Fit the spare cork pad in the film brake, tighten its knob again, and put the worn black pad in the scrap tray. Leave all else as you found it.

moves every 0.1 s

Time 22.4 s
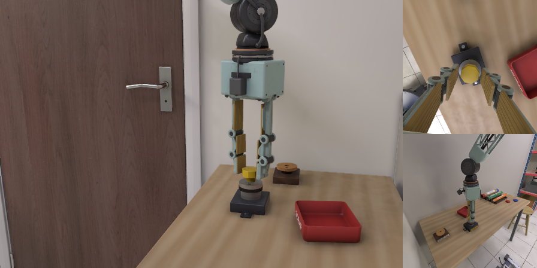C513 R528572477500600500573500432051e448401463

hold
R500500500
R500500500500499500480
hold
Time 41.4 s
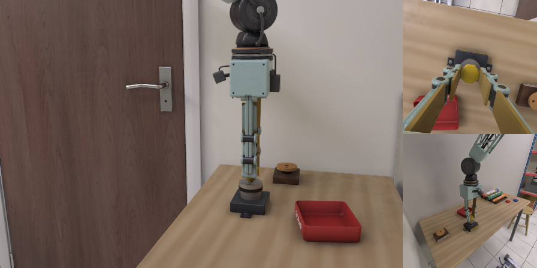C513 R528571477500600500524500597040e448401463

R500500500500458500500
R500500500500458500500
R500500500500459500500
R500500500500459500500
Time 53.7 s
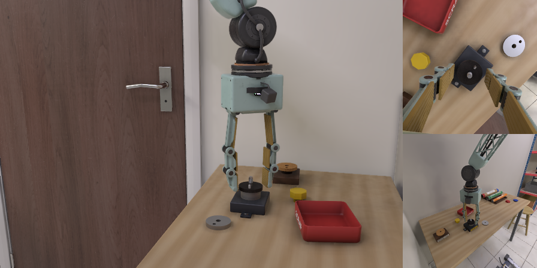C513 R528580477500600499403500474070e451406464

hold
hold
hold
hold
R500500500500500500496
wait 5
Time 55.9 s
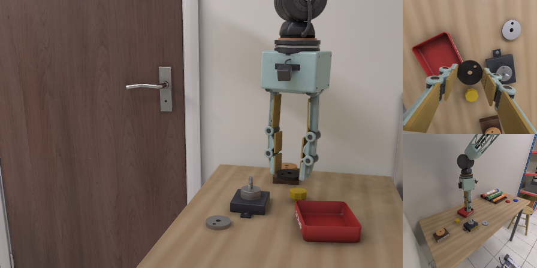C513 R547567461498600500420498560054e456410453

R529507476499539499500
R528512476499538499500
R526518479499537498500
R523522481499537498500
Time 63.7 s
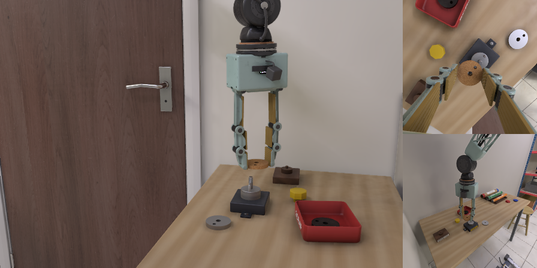C513 R531569482502600501403502474054e448400465

R489509484
R495507493
R499503498499500501500
hold
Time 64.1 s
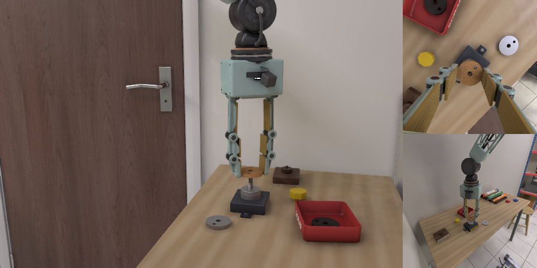C513 R528571477500600500403500475054e448401463

hold
R500502500
R500505500
R500508500
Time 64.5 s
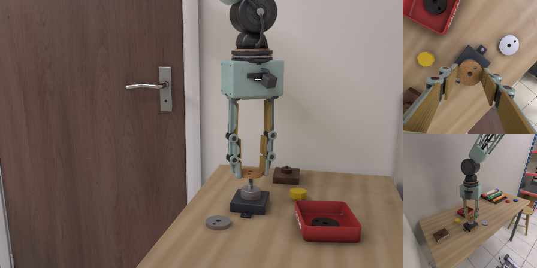C513 R528572477500600500403500475054e449401464

R500509500
R501509500
R501508500
R500506500
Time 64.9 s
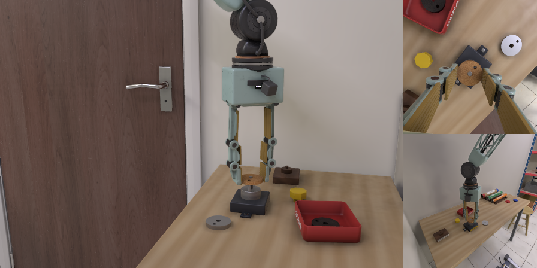C513 R528576477500600500403500475054e450404464

R500505500
hold
hold
hold
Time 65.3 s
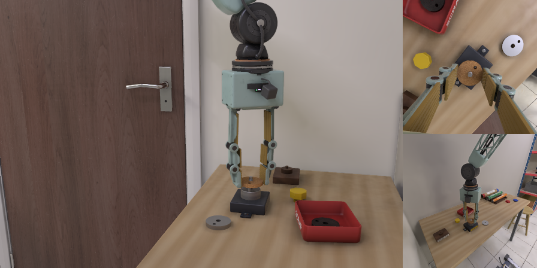C513 R528577477500600500403500475054e451405464

R500504500
R500507500
R500508500
R499505500500500500516
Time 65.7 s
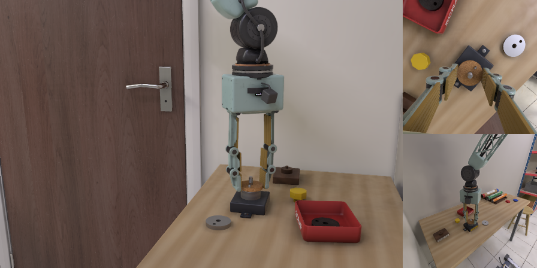C513 R528580477500600500403500475054e452406464

R500503500
hold
hold
hold
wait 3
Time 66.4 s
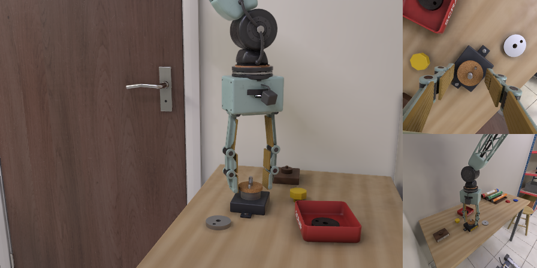C513 R528581477500600500403500475070e452407464

R500485500
R498471498
R488468487500503500500
R478480474500506500500
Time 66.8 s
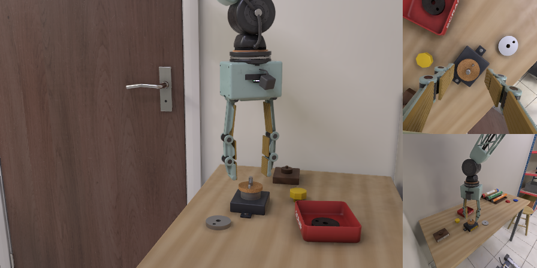C513 R526571475501600499403500476070e447399462

R468497462500508501500
R462510456500509501500
R466528460500509501500
R473536469500509501500
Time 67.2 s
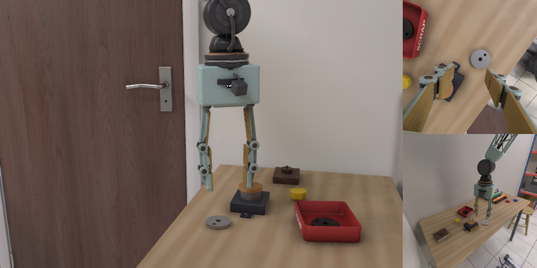C513 R514573460501600500401501487070e444393452

R485535483499509502500
R494525492499508502500
R498513499
hold
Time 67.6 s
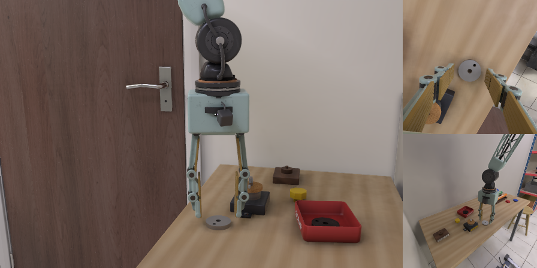C513 R508586453500600500400500499070e449399449

R500500501499500500500
hold
R500500500
R500501500
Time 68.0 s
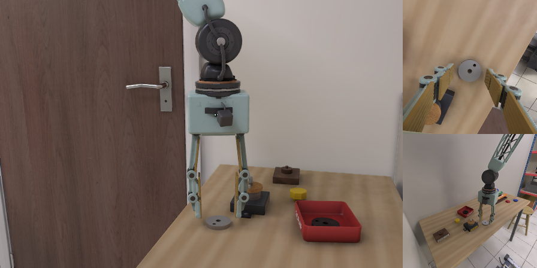C513 R508586453500600500400500499070e449400450

R500506500
R500511500
R500511500
R500508500
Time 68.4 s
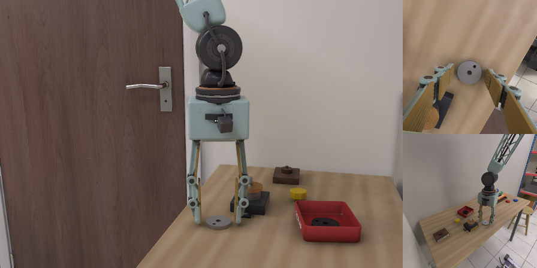C513 R508590453499600500400499499070e451402450

R500504500
hold
hold
R500500500500500500477
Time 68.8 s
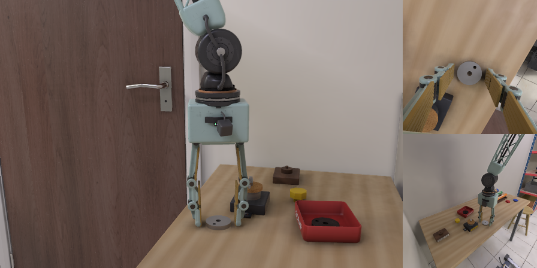C513 R508591453500600500400500499070e451403450

hold
hold
hold
hold
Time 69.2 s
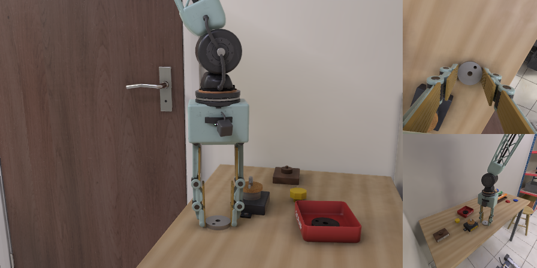C513 R508591453500600500400500499052e451403450

hold
R500500500500500500493
R500500500500500500504
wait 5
R500492500
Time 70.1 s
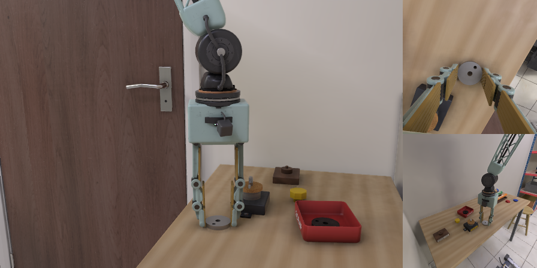C513 R508591453500600500400500499052e451403450

R501482501
R505465506500497500500
R511454513500493500500
R521452525500492501500
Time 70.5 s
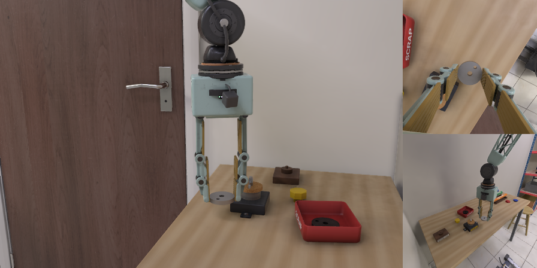C513 R511575457500600500400500493052e445395451

R531461535500491501500
R537480542500491501500
R536495542500491499500
R528508532501491498500
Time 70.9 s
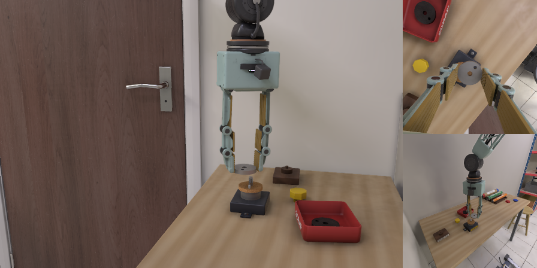C513 R525567474498600498402498480052e445396461

R516512518501492498500
R507509507
R501504502
R499501500501500499500
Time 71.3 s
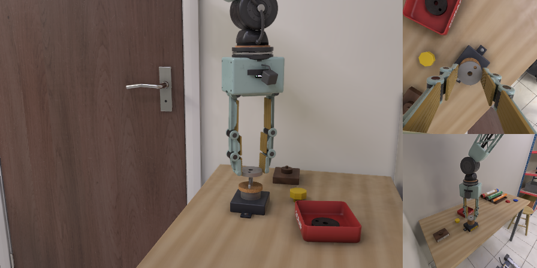C513 R528570477500600499403500475052e448400464

hold
hold
R500502500
R500505500
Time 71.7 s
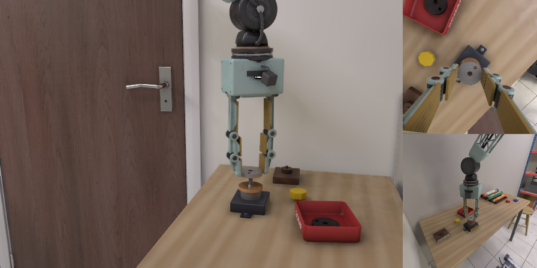C513 R528571477500600500403500475052e448400463

R501507500
R500508499
R500508499
R500508500
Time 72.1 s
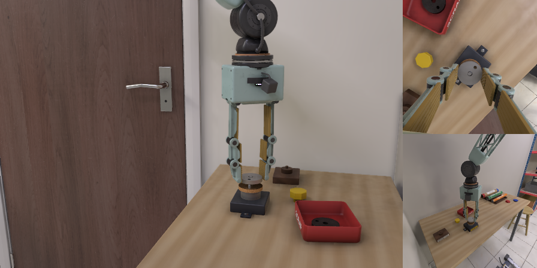C513 R528575477500600500403500475052e449403464

R500506501
R500504500
R500502500
hold
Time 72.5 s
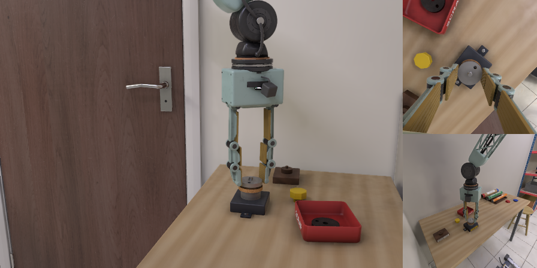C513 R528577477500600500403500475052e450404464

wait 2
R500501500
R500504500500499500512
hold
R500501500500500500500
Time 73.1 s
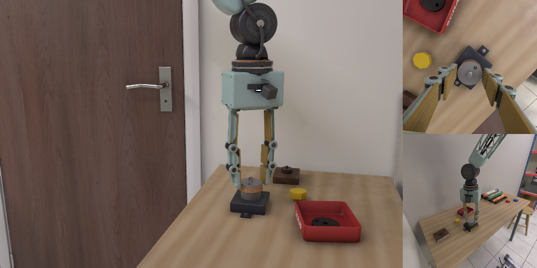C513 R528578477500600500403500474058e451405464

hold
hold
hold
R500491500
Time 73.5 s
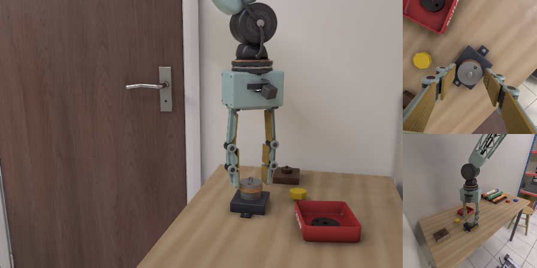C513 R528577477500600500403500474065e451405464

R502481500
R514477503500497500500
R530482506500493500500
R545495509500491501500
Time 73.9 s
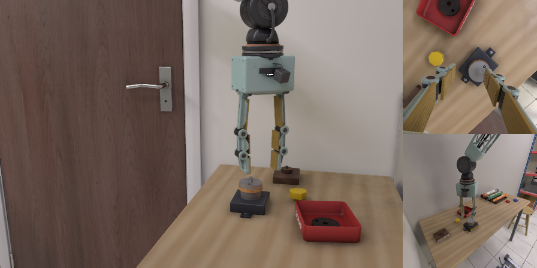C513 R534570478500600500405500470065e450403464

R554506511500490500500
R552520511500490500500
R542527509500490499500
R526527506500491498500
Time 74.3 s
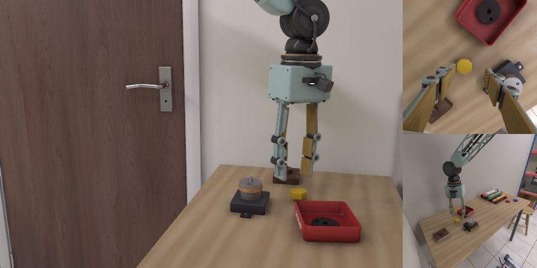C513 R556577483497600499411497455065e461423466

R512522503501492497500
R504511501
hold
hold
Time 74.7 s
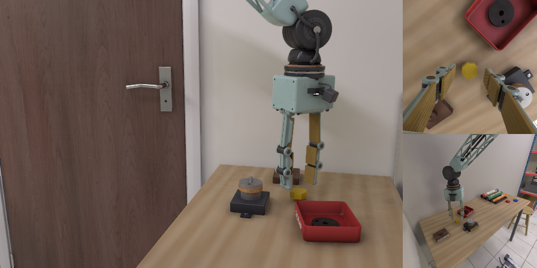C513 R557581484499600500413499450065e464428467

hold
R500509500500499500500
R500517500
R500519500
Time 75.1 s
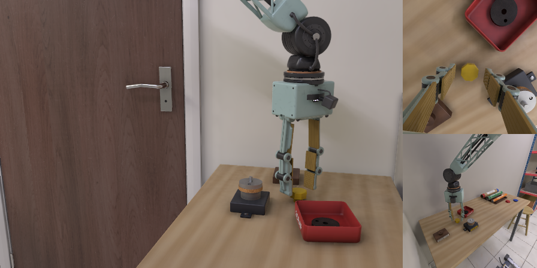C513 R557586484499600500414499449065e465429467

R500513500500500499500
R500506500
hold
R500500500
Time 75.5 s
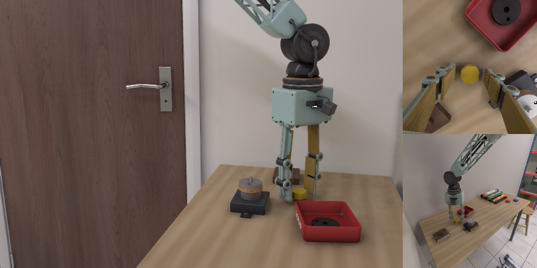C513 R557588484500600500414500449065e465431467

R500500500500500500466
hold
hold
hold
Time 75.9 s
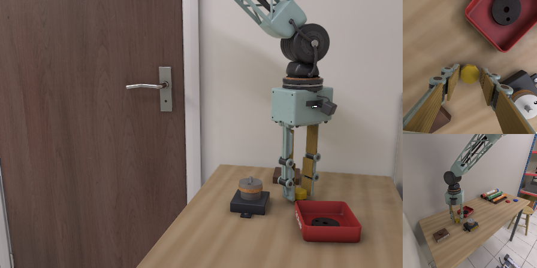C513 R557588484500600500414500449041e465431467

hold
hold
hold
hold
